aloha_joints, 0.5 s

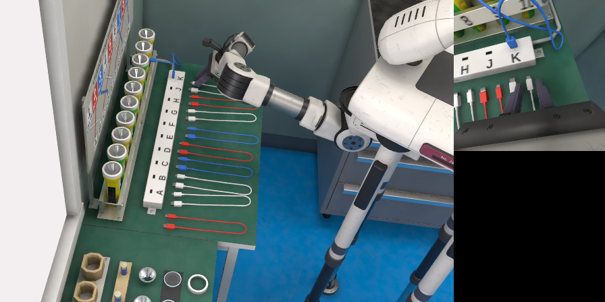R joints -26 105 111 103 115 76 69, 824 -115 804, 51 28 -81, 48 -88 0, 28. Torso joints 561. Base. Camera 24 1297 2285, 28 -60 -75, -84 -53 12
[-0.462, 1.836, 1.941, 1.791, 2.008, 1.332, 1.199, 0.25, 0.561, 0.000, 0.000, 0.000]

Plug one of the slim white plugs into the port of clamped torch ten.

[-0.459, 1.820, 1.957, 1.775, 2.026, 1.317, 1.200, 0.00, 0.561, 0.000, 0.000, 0.000]
